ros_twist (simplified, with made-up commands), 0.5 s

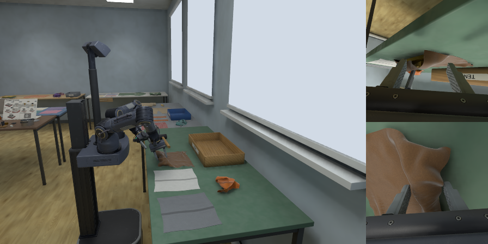R 415 -133 43, 29 1 -96, -96 -1 -29, 58. L 330 76 57, 53 -61 -58, 75 66 -1, 70. Base. Camera 312 -1622 688, 17 95 -25, 99 -17 0

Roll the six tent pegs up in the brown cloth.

right_twist: {linear: {x: 0.000, y: -0.004, z: -0.008}, angular: {x: 0.00, y: -0.01, z: 0.00}}
right_gripper: {position: 0.052}
left_twist: {linear: {x: 0.000, y: 0.000, z: 0.000}, angular: {x: 0.00, y: 0.00, z: 0.00}}
left_gripper: {position: 0.070}
cmd_vel: {linear: {x: 0.000, y: 0.000}, angular: {z: 0.000}}
